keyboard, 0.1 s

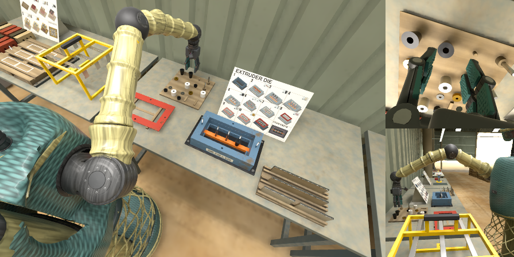R 34 754 1030, 0 100 -1, 90 0 -44, 53. Base. Camera 863, 4 82 57, 100 -5 0

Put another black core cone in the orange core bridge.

> a2 f1 w5
